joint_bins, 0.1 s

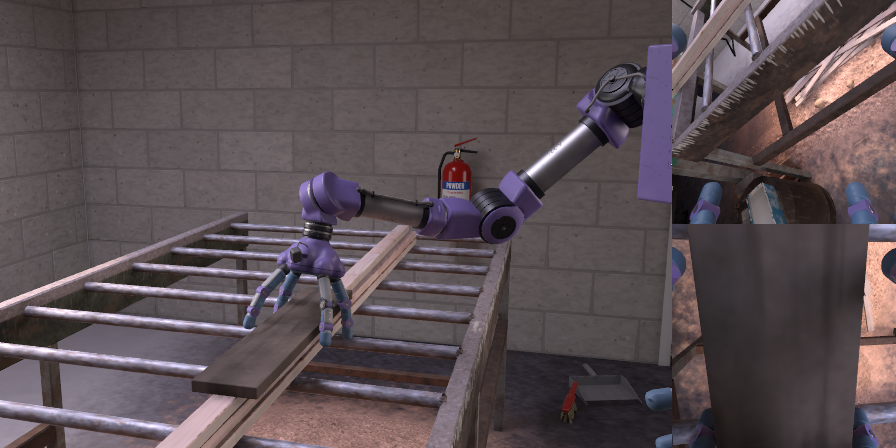R joints 34 26 68 64 -108 118, 712 -475 863, 27 8 -96, -2 -100 -9, 195, tips 0 -110 179, 110 0 179, -1 111 178, -112 0 178. L joints -2 38 94 105 -51 42, 649 333 901, 70 -59 -40, -65 -76 -2, 195, tips 0 110 179, 110 0 179, 0 -110 179, -110 0 179. Camera 1336 736 1323, -50 -85 -18, -86 51 -1

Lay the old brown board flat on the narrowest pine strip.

128 129 130 130 125 130 255 128 129 128 128 128 128 128 128 128 128 128 128 128 128 128 128 128 128 255 128 128 128 128 128 128 128 128 128 128 128 128
